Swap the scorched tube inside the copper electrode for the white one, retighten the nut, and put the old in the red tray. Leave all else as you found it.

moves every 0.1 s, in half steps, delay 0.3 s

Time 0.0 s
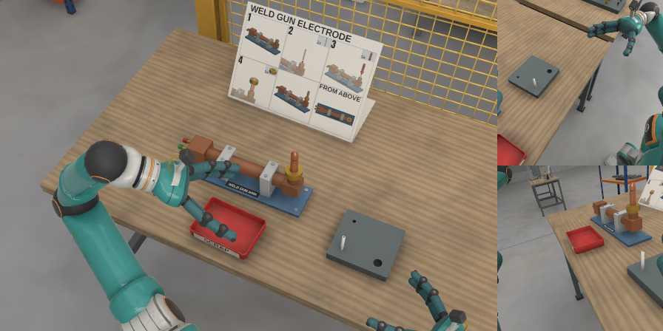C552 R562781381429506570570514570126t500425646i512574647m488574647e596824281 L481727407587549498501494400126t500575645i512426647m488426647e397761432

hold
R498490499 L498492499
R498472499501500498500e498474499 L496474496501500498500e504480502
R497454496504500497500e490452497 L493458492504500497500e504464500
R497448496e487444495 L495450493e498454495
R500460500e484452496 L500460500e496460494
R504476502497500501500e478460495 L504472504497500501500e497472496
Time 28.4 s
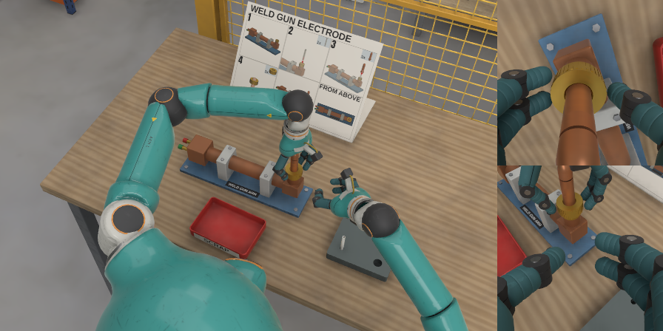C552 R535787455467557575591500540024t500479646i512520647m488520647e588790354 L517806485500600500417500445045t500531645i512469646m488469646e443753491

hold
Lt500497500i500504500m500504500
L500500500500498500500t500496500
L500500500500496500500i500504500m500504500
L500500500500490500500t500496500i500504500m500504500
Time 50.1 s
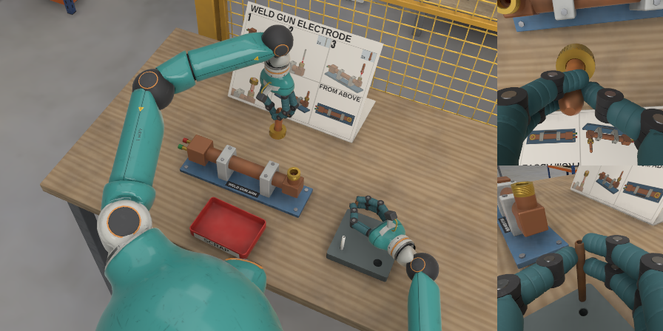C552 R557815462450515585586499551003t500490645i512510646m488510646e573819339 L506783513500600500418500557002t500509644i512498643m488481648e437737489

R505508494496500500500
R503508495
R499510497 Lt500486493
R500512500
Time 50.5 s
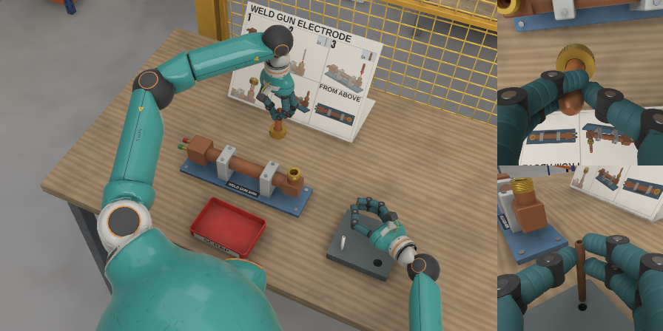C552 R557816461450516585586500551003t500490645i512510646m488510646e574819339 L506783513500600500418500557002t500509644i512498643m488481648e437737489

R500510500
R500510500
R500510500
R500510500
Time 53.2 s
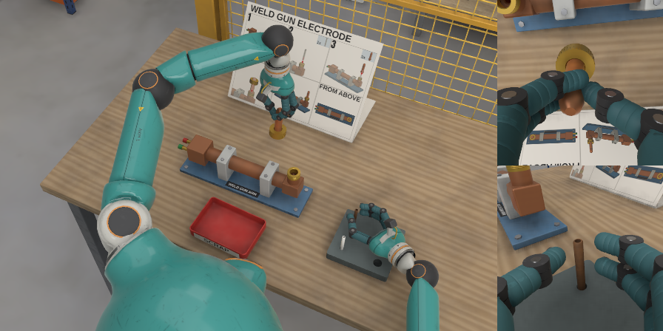C552 R558823460450517585586500551023t500479645i512520646m488520646e572821337 L506783513500600500418500557002t500509644i512498643m488481648e437737489

R506472436502498501500
R497468427
R481474426505496503500e495494430
R467482432508492506500
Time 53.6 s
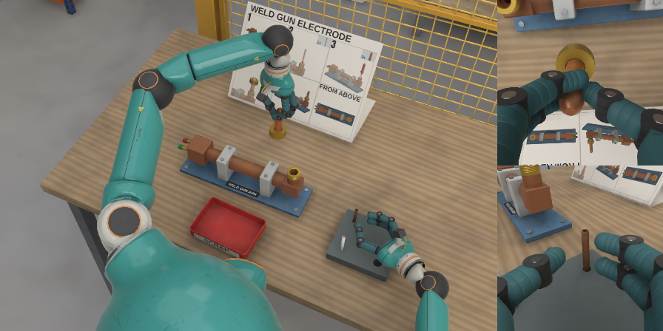C552 R561818448450517585586500551023t500479645i512520646m488520646e573819326 L506783513500600500418500557002t500509644i512498643m488481648e437737489

R469490446506492505500
R478494464505494503500
R487498482
hold
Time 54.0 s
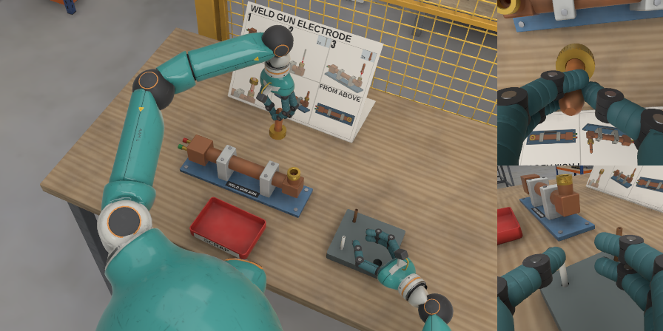C552 R557814434446513583584500554023t500479645i512520646m488520646e572819315 L506783513500600500418500557002t500509644i512498643m488481648e437738489

hold
R492520512
R482538522
R478540531502500501500
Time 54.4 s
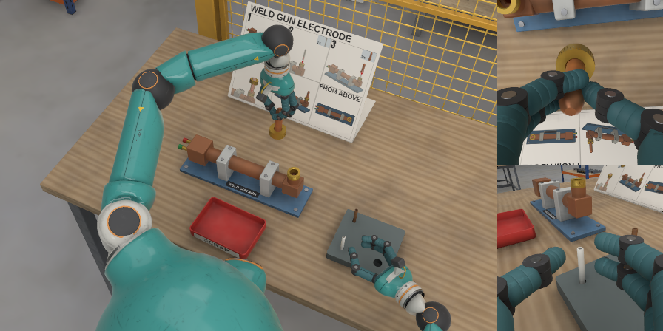C552 R554814431445511583583500556023t500479645i512520646m488520646e569820310 L506783513500600500418500557002t500509644i512498643m488481648e437738489

R476534535
R477524533
R481510529
R489504517
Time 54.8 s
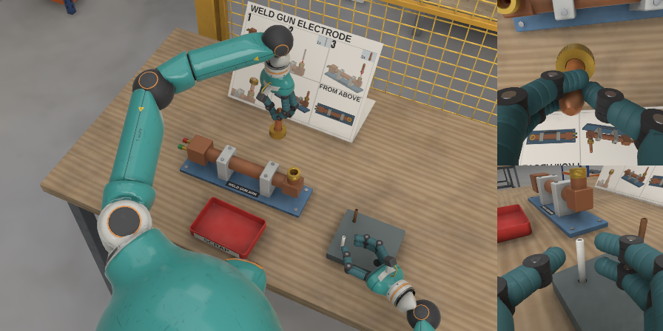C552 R550822437444510583583500556023t500479645i512520646m488520646e566825316 L506783513500600500418500557002t500509644i512498643m488481648e437738489

hold
hold
hold
hold
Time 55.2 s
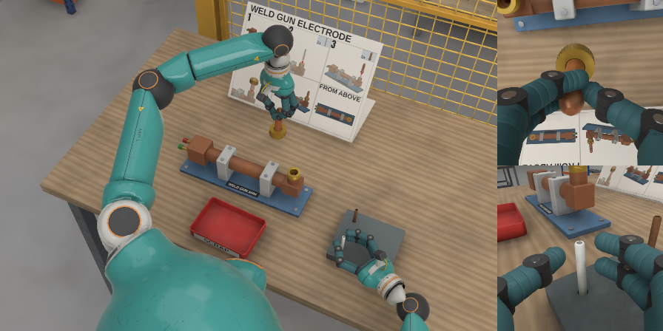C552 R547823441445510583583500556023t500479645i512520646m488520646e565826320 L506783513500600500418500557002t500509644i512498643m488481648e437738489

Rt500504500i500496500m500496500
R501500498t500505500i500495500m500495500
Rt500505500
Rt500505500i500495500m500495500
Rt500505500i500495500m500495500
Rt500505500i500495500m500495500
Rt500505500i500495500m500495500
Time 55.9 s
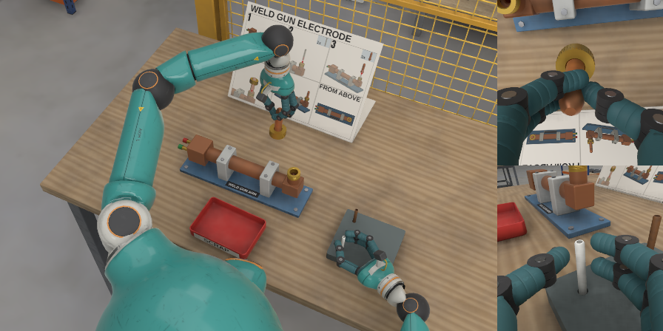C552 R547823441445510583583500556015t500483645i512516646m488516647e565826319 L506783513500600500418500557002t500509644i512498643m488481648e437738489

Rt500505500i500495500m500495500
Rt500501500i500499500m500499500
Rt500505497i500496498m500496498
Rt500510495i500493496m500492496
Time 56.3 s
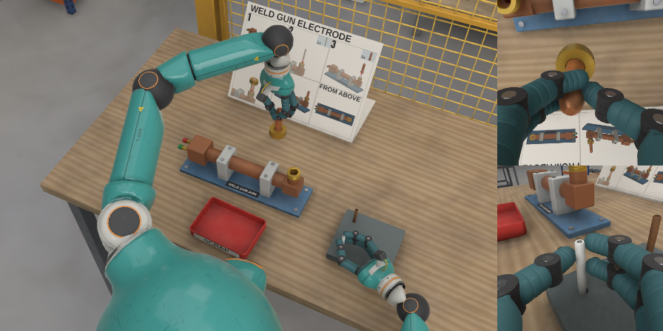C552 R547823441445510583583500556006t500488646i512511647m488511647e565826319 L506783513500600500418500557002t500509644i512498643m488481648e437738489

Rt500514493i500490495m500490495
Rt500513494i500491496
Rm500490496
R500498500
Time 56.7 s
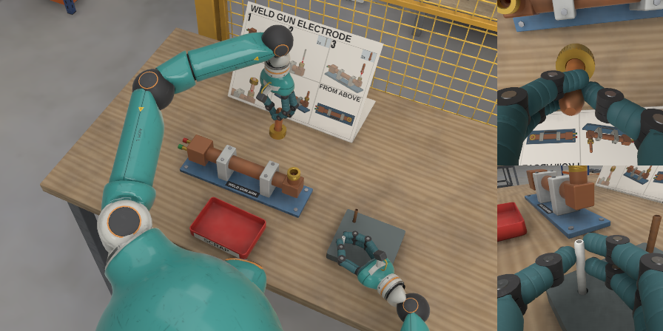C552 R547823441445510583583500556004t500489645i512510646m488510647e565826319 L506783513500600500418500557002t500509644i512498643m488481648e437738489

R500482500
R500462500
R499444502
R496432507
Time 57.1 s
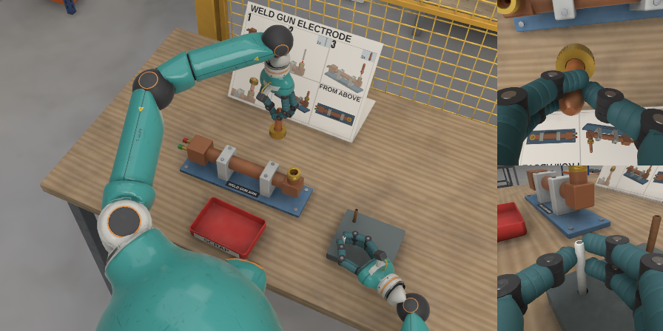C552 R547823441445510583583500556003t500490645i512509646m488510646e565826319 L506783513500600500418500557002t500509644i512498643m488481648e437738489

R482432527500502500500
R466440550e538466548
R458446566500502500500e536466567 L500498500
R453448571500502500500e526472578
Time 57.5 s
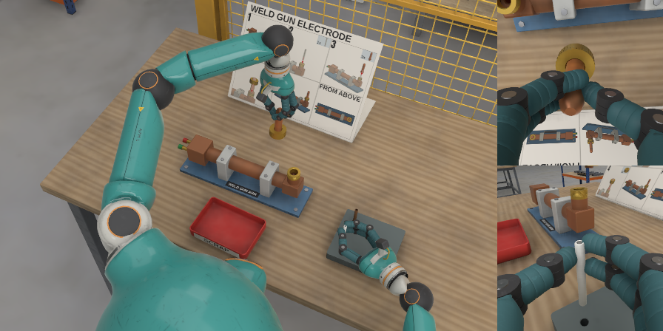C552 R545808444445510583583500555002t500490645i512509646m488510646e572820322 L506783513500600500418500557002t500509644i512498643m488481648e437738489

R451452571500504500500
R452452572
R452456572500502500500
R452466572
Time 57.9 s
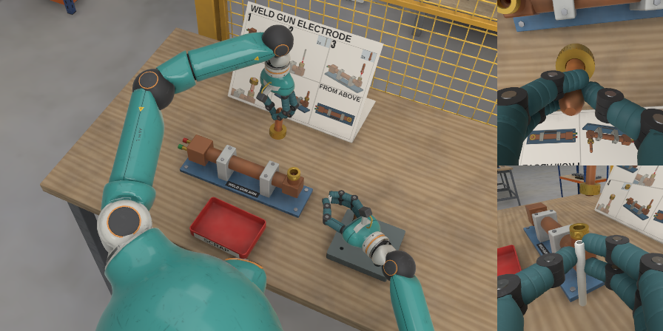C552 R536798457446510584584500554002t500490645i512509646m488510646e578814335 L506783513500600500418500557002t500509644i512498643m488481648e437737489

R454484569500502500500
R457500563
R466508550
R476508535
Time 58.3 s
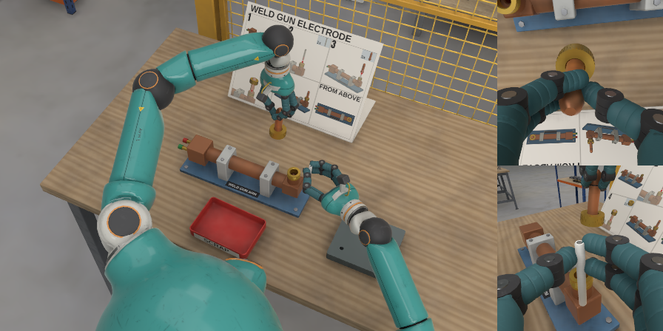C552 R525789473447510584585500553002t500490645i512509646m488510646e577810354 L506783513500600500418500557002t500509644i512498643m488481648e437737489

R489504517
R497500505
hold
hold
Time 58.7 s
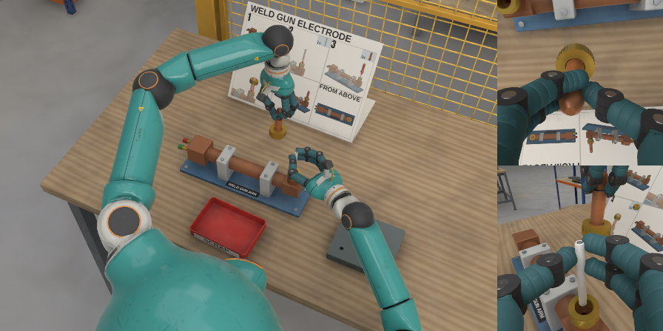C552 R518791483447510584585500553002t500490645i512509646m488510646e571811366 L506783513500600500418500557002t500509644i512498643m488481648e437737489

hold
R500506500
R500510500
R499510502
R499510502
R500512500
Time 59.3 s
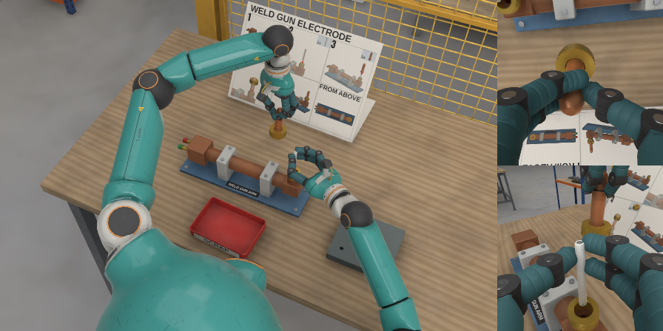C552 R518791483448510585585500553002t500490645i512509646m488510646e570811367 L506783513500600500418500557002t500509644i512498643m488481648e437737489

R500512500
R500510500
R499510497
R501512498
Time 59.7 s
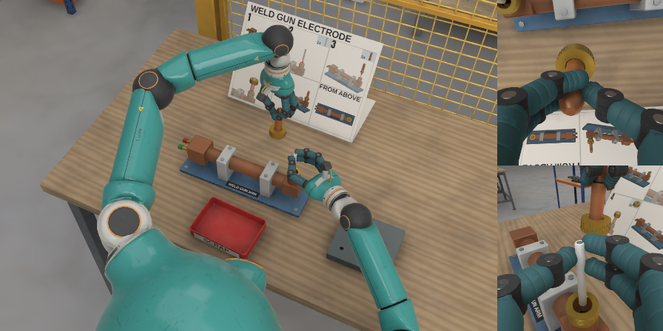C552 R518794484448510585585500553002t500490645i512509646m488510646e570812366 L506783513500600500418500557002t500509644i512498643m488481648e437737489

R500512500
R500510500
R500510500
R500512500
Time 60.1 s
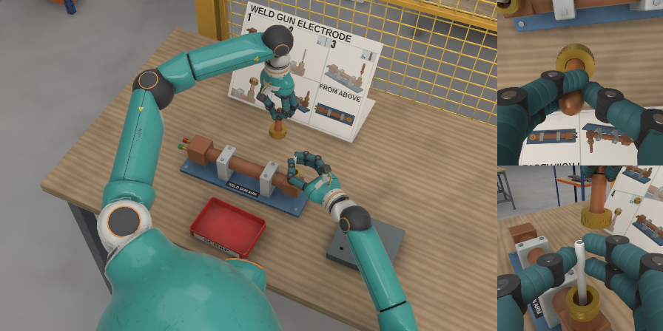C552 R518796484448510585585500553002t500490645i512509646m488510646e570813365 L506783513500600500418500557002t500509644i512498643m488481648e437737489

R500512500
R500510500
R498510499
R498512499
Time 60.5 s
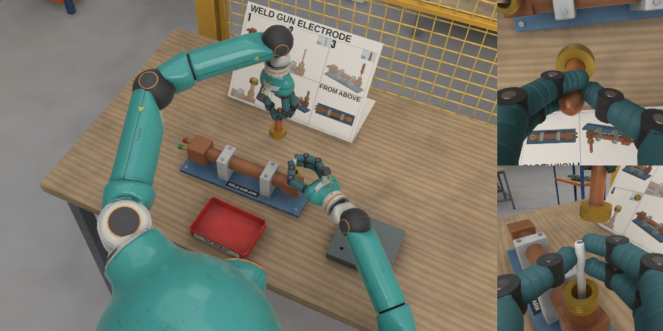C552 R518799484448510585585500553002t500490645i512509646m488510646e569814365 L506783513500600500418500557002t500509644i512498643m488481648e437737489

R501512498
R501510498
R500506500
hold
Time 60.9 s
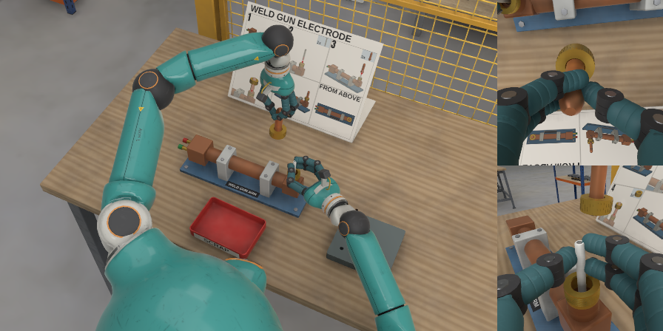C552 R518801484448510585585500553002t500490645i512509646m488510646e569815364 L506783513500600500418500557002t500509644i512498643m488481648e437737489

hold
Rt500510496i500493498m500492497
Rt500504499i500497499m500497499
Rt500499500i500501500m500501500
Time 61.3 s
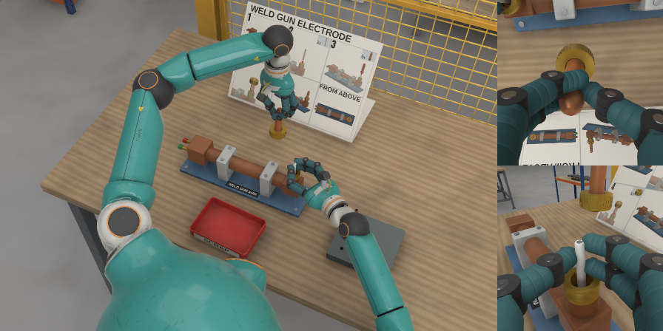C552 R518802484448510585585500553002t500490645i512509646m488510646e568815364 L506783513500600500418500557002t500509644i512498643m488481648e437737489

Rt500498500i500502500m500502500
Rt500497500i500503500m500503500
Rt500496500i500504500m500504500
Rt500492500i500508500m500508500
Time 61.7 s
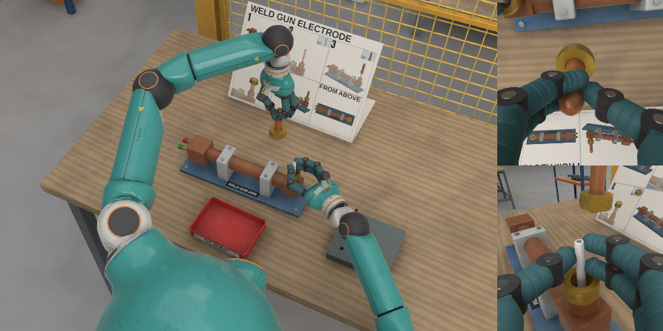C552 R518802484448510585585500553004t500489646i512510647m488511647e568815364 L506783513500600500418500557002t500509644i512498643m488481648e437738489

hold
hold
Rt500497500
hold
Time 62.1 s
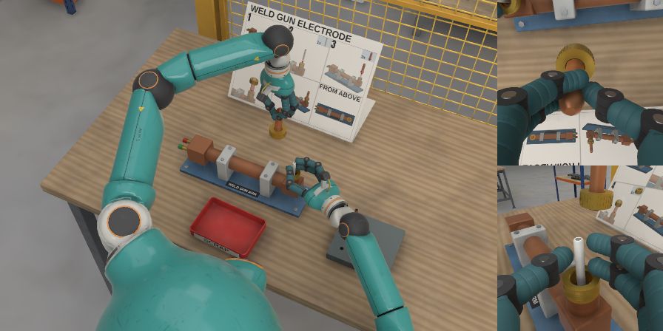C552 R518803484448510585585500553016t500483646i512516646m488516647e568815364 L506783513500600500418500557002t500509644i512498643m488481648e437737489

R501500498i500501500
R502500496
R509498482
R520494465
R531484446
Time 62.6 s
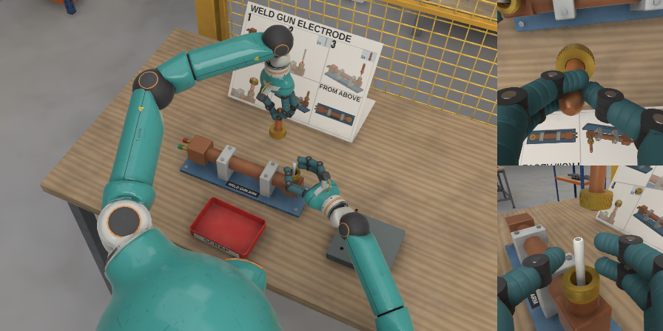C552 R518803484448510585585500553024t500479646i512519646m488520647e568815364 L506783513500600500418500557002t500509644i512498643m488481648e437737489

R540474433e539486437 L500496496
R543470428e540480430 L505488482503500499500
R540470430 L512478463504500497500
R530474446 L517470439504500496500
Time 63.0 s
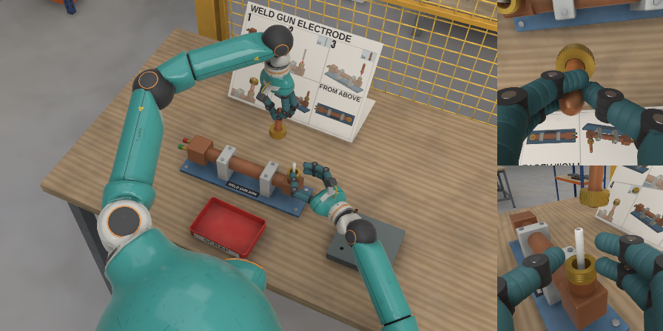C552 R524800475448510585585500552024t500479646i512520647m488520647e574814353 L506783513500600500418500557002t500509644i512498644m488481648e437737489

R521482463 L522470421504500496500
R511490483 L524480416504500496500
R503498495 L526492417504500496500e508484493
L520500434503500495500e507486495
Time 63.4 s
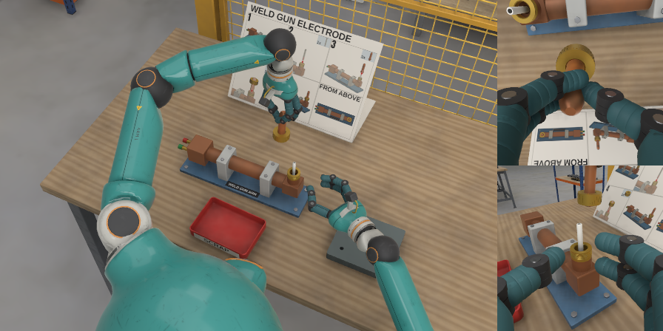C552 R531795462448511585585500552024t500479646i512520647m488520647e579811343 L509779506502600502418500557002t500509644i512498644m488481648e436735489

L512500454502500496500
L505500478
hold
hold
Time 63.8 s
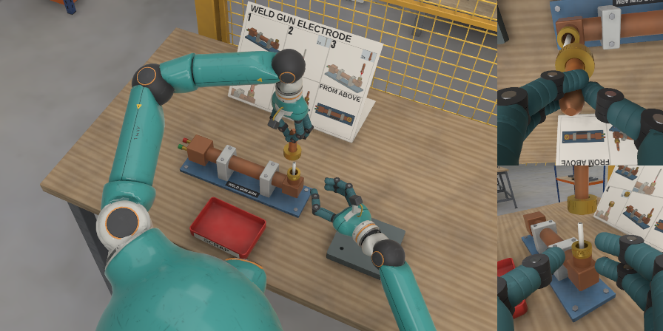C552 R533794460448510585585500553024t500479646i512520647m488520647e580810341 L515777488505600506418501557002t500509644i512498644m488481648e438732487

R500500500 L500498500
hold
hold
L500510500
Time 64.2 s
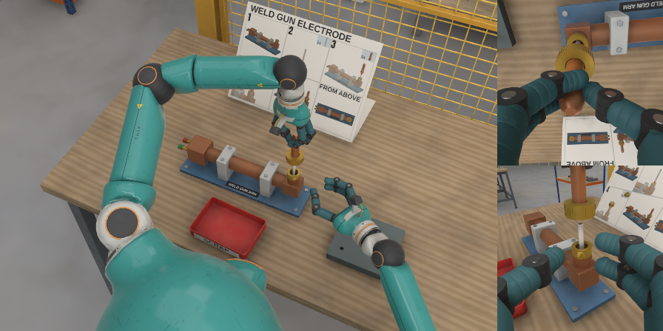C552 R533794460448510585585500553024t500479646i512520647m488520647e580811341 L515777486506600507418501557002t500509644i512498644m488481648e439731487

L500522500
L498532499
L498538499
L500536500
L500528500
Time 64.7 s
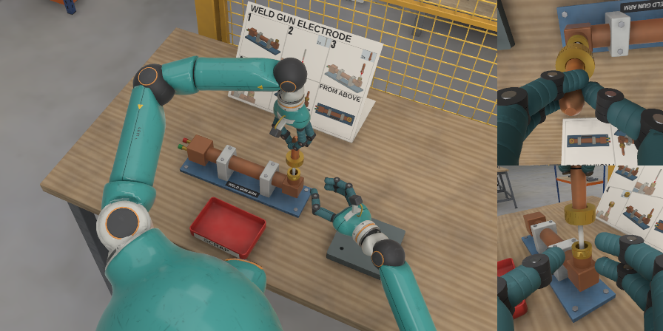C552 R533794460448510585585500553024t500479646i512520647m488520647e580811341 L516780486506600507418501557002t500509644i512498644m488481648e438733488

L500514500
L500502500
hold
hold
